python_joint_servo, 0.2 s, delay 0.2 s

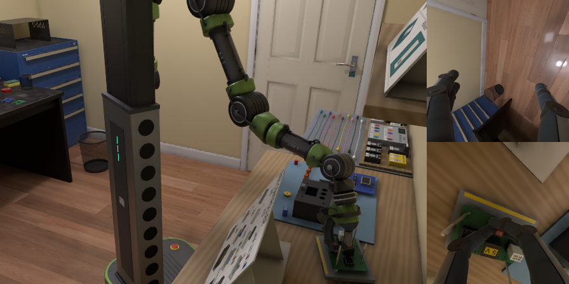R joints 84 25 59 -16 -53 -157, 112 -794 901, -3 10 -99, 21 97 9, 0, tips 0 -9 144, 12 -6 140, -12 12 145. L joints 81 -1 88 0 -83 -46, 216 649 875, 54 41 -74, -62 -40 -67, 126, tips 0 75 145, 12 -74 147, -12 -74 147. Torso joints 781. Base. Camera -723 -1295 1620, 56 72 -41, 80 -60 3
right.servo_j([1.471, 0.445, 1.022, -0.272, -0.917, -2.741])
right.gripper.move(0.000)
right.move_thumb(0.000, -0.009, 0.144)
right.move_index(0.012, -0.006, 0.140)
right.move_middle(-0.012, 0.012, 0.145)
left.servo_j([1.406, -0.023, 1.531, 0.001, -1.450, -0.802])
left.gripper.move(0.126)
left.move_thumb(0.000, 0.075, 0.145)
left.move_index(0.012, -0.074, 0.147)
left.move_middle(-0.012, -0.074, 0.147)
torso.move(0.781)
base.move(0.000, 0.000, 0.000)

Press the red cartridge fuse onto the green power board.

right.servo_j([1.468, 0.443, 1.018, -0.280, -0.918, -2.734])
right.move_thumb(0.000, 0.004, 0.137)
right.move_index(0.012, -0.010, 0.138)
right.move_middle(-0.012, -0.001, 0.140)
left.servo_j([1.406, -0.026, 1.538, 0.001, -1.454, -0.801])
